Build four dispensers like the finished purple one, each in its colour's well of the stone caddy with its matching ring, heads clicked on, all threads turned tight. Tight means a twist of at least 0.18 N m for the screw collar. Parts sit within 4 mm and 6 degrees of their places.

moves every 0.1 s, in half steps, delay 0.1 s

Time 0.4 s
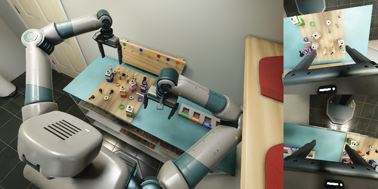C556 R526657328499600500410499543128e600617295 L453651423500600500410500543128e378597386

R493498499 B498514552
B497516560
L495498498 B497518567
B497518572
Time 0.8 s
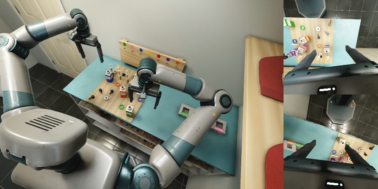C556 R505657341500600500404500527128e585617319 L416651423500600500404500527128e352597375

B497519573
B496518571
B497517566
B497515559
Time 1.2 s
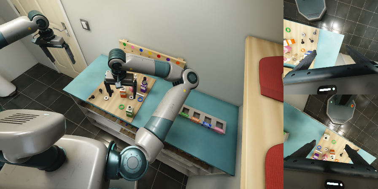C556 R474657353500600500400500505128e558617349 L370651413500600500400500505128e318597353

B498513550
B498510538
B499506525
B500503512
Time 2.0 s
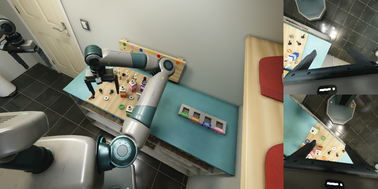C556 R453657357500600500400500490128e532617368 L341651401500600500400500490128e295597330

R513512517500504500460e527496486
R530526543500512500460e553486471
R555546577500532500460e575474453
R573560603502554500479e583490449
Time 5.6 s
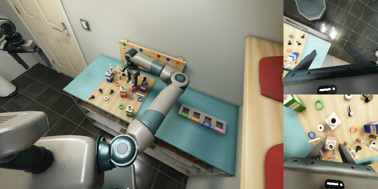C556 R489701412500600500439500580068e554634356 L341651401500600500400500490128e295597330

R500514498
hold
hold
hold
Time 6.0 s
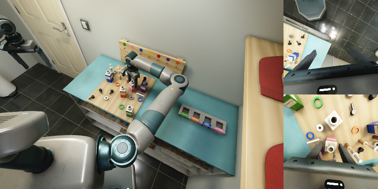C556 R489704412500600500439500580068e554635356 L341651401500600500400500490128e295597330

R500498498500502500473
hold
hold
hold
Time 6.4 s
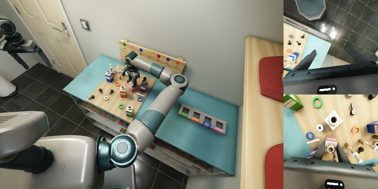C556 R489704412500600500440500580045e554635356 L341651401500600500400500490128e295597330

R500494498
R500470498500500500494
R500440498
R500398498
R500364496e490438505
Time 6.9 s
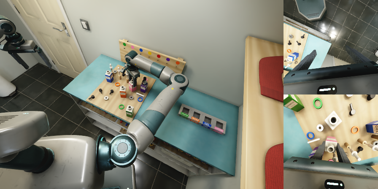C556 R489701412500600500440500580045e554633356 L341651401500600500400500490128e295597330

R505342494e490426501
R513334489e492420495
R538346477
R568364462
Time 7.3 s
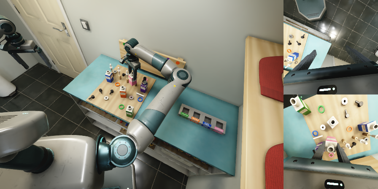C556 R490678412500600500440500580045e554622355 L341651401500600500400500490128e295597330

R603400445500502500500
R629436433500508500500
R645472425500524500500
R650498421498542500500
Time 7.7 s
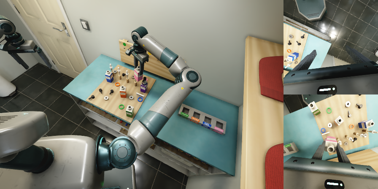C556 R504660405500600500441499581045e562616346 L341651401500600500400500490128e295597330

R652518421498564498500
R650528421498578498500e583532383
R650532421500588498500e575530378
R650534421500592500500
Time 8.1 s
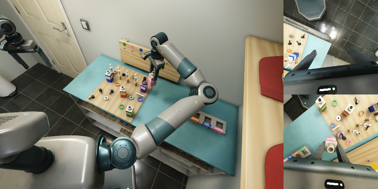C556 R531662391500600500473500596045e581622323 L342651401500600500400500490128e295597330

R650536421500594500500
R650536421500594500500
R648536421498594500500
R648534421500594498500
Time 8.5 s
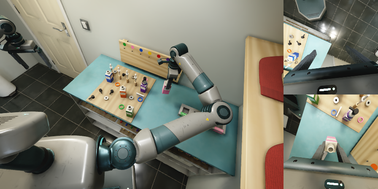C556 R553668380499600500519500598045e588627307 L342651401500600500400500490128e295597330

R648534421498594498500
R650534421500594498500
R650534421500594500500
R650534421500594498500
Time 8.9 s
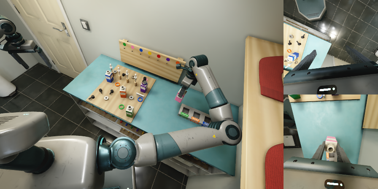C556 R577674368500600500566500575045e593633289 L342651401500600500400500490128e296597330

R650534419500594498500e505526422 Le504500504
R648534421500594498500
R648536421500596498500
R648536421500594498500
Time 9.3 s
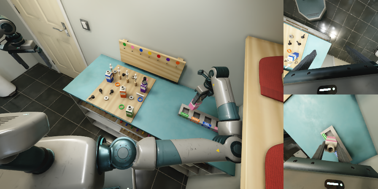C556 R601680356499600500595501532045e594637274 L342651401500600500400500490128e296597330

R650536421500592498500
R650534423500588498500e498508476
R643532425500574498500e499506488
R635532430498556498500e498504502
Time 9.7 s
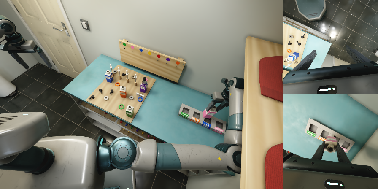C556 R626686344499600500598501480045e594638267 L342651401500600500400500490128e296597330

R616536438498536498500
R591536452
R559534469500508496500
R534528483
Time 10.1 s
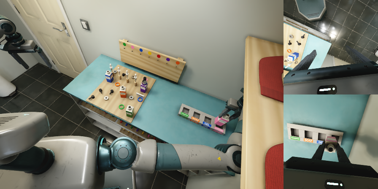C556 R646692333498600500589501455045e594639267 L342651401500600500400500490128e296597330

R515518493
R504508496
hold
hold
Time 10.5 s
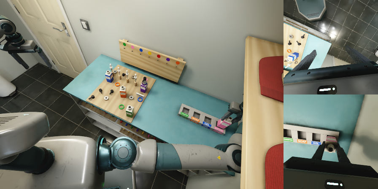C556 R650696331500600500589500454045e594639267 L342651401500600500400500490128e296597330

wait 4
R496496500
hold
hold
hold
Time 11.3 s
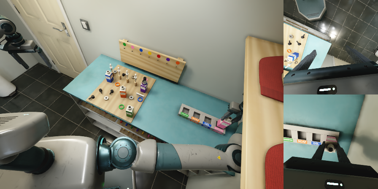C556 R650696332500600500589500455045e594639267 L342651401500600500400500490128e296597330

R498496498
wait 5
R498498500
R498504500
R498508502500502500500
R498510500
R498510500
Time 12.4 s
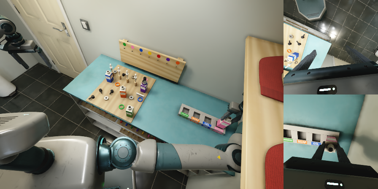C556 R650697332500600500589500454045e594639268 L342651401500600500400500490128e296597330

R498512498
R498512498
R498512498
R498512498
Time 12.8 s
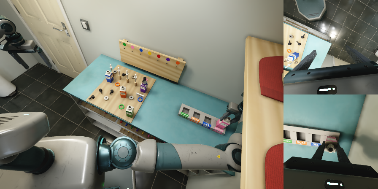C556 R650700332500600500589500454045e594639268 L342651401500600500400500490128e296597330

R496512498
R496512498
R498512498
R498510498
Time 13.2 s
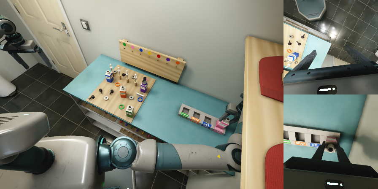C556 R650702332500600500589500454045e594639267 L342651401500600500400500490128e296597330

R498510498
R498508498
hold
hold
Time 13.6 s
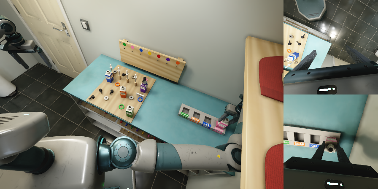C556 R650704332500600500589500454045e594639267 L342651401500600500400500490128e296597330

R498498498
hold
hold
R498498498500500500523
hold
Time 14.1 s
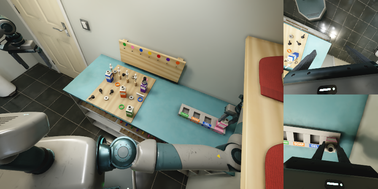C556 R650705332500600500589500454051e594639267 L342651401500600500400500490128e296597330

hold
hold
R498484498
R498458498
R494426499e501496510
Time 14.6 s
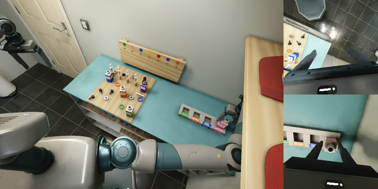C556 R650705332500600500589500454068e594639267 L342651401500600500400500490128e296597330

R490394501e501496516
R471380511
R442388525500498500500
R408412542
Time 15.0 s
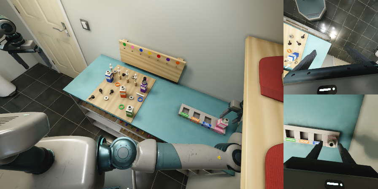C556 R647688334500600501589500454068e594638269 L342651401500600500400500490128e296597330

R378440557
R358466565
R347482571498498502500e498502518
R341492572
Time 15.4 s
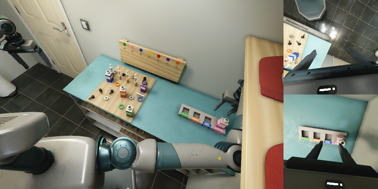C556 R629679343501600500589499455068e594637269 L342651401500600500400500490128e296597330

R341496574500496502500
R341496574
R339498574
R339498574500498502500
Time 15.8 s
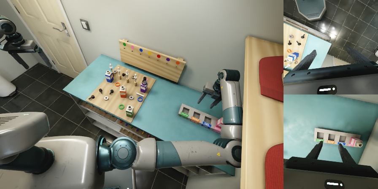C556 R607678354501600500590499456068e594637273 L342651401500600500400500490128e296597330

R339498576500496504500
R339498576
R339498576
R339498574502498502500
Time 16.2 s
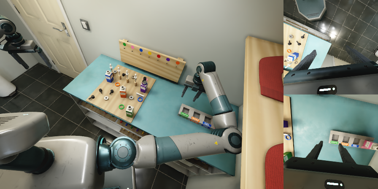C556 R579678368501600500591499457068e593633289 L342651401500600500400500490128e296597330

R339496574e472472612
R341496574500496502500e465468619
R341494572
R343496572
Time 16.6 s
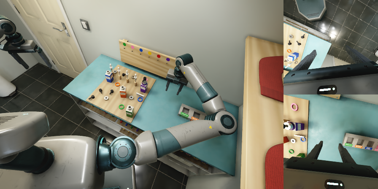C556 R557678379501600500591499458068e590630303 L342651401500600500400500490128e296596330

R343496572502498500500
R343496574502498500500
R341494574502496502500
R341496574e410472628
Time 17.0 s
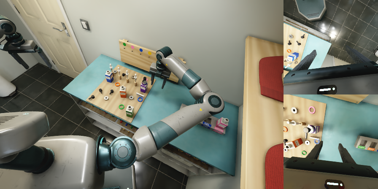C556 R532678391501600500591499460068e581625323 L342651401500600500400500490128e296597330

R341496574
R343496574502498500500
R343496572502498500500
R343496572
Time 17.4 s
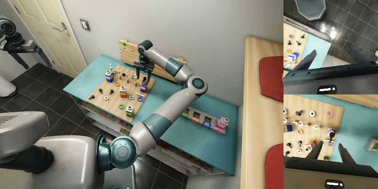C556 R507677404500600500592500461068e566621343 L341651401500600500400500490128e296597330

R345496572500496500500
R345496574
R343496574
R343496574502498502500
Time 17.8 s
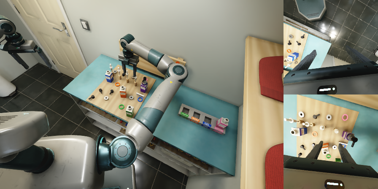C556 R478677417501600499593499463068e539619364 L341651401500600500400500490128e295597330

R345498572
R349506571504498500500e336496560
R357522567504498500500
R378540559
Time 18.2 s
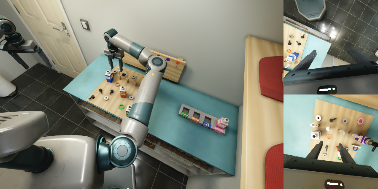C556 R456677428500600499593499463068e520618373 L341651401500600500400500490128e295597330

R410556544
R445562529
R473554514
R491538505
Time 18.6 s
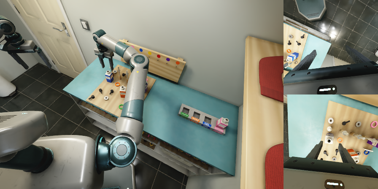C556 R438686437500600499593499464068e500623378 L341651401500600500400500490128e295597330

hold
hold
R502502498
hold
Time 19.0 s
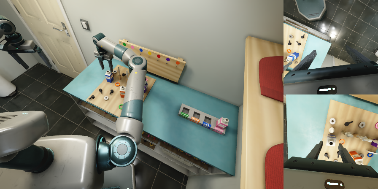C556 R438690437500600500593500464068e500624378 L341651401500600500400500490128e295597330

hold
hold
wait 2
R504498496
R507500495
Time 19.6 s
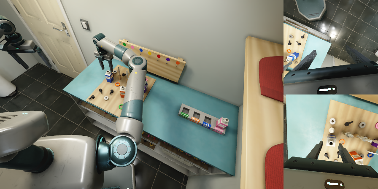C556 R438690437500600500593500464068e500624378 L341651401500600500400500490128e295597330

hold
hold
hold
hold
R502514498
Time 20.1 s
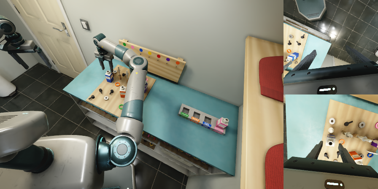C556 R438690437500600500593500464068e501624378 L341651401500600500400500490128e295597330

R502532498
R502554498500502500500
R502566498
R502562496
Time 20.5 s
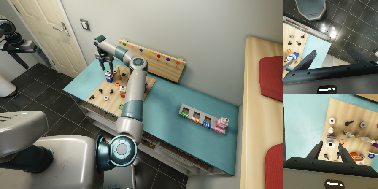C556 R438696437500600500593500464068e501628378 L341651401500600500400500490128e295597330

R502552496500500500500
R502532496
hold
hold
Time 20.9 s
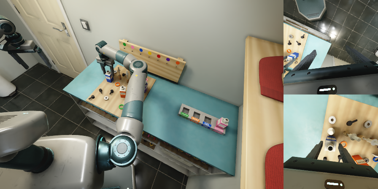C556 R438704437500600500593500463068e501632378 L341651401500600500400500490128e295597330

hold
hold
R502498498500500500473
hold
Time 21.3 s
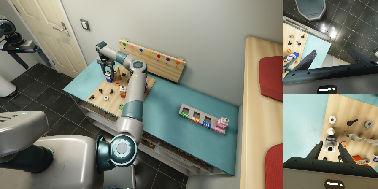C556 R438704437500600500593500463060e501632378 L341651401500600500400500490128e295597330

hold
hold
R500492498
R502470498500500500494
R504438496
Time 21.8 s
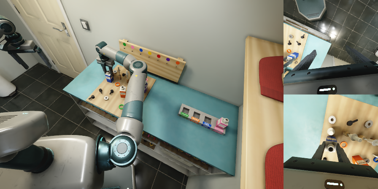C556 R438704437500600500593500463045e501632379 L341651401500600500400500490128e295597330

R511396493
R521364486
R538344477
R557342469500502500500
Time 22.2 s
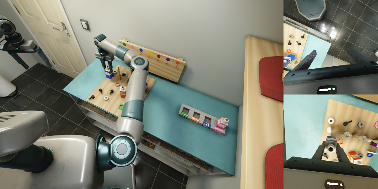C556 R440688436500600500593500463045e502625378 L341651401500600500400500490128e295597330

R582354457
R603370447
R622392439500502502500
R637416430
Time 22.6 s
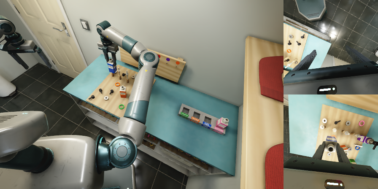C556 R453665430500600501593500463045e514613374 L341651401500600500400500490128e295597330

R647440425498504500500
R654460421
R658478420e635504424
R660492418498502500500e634510416
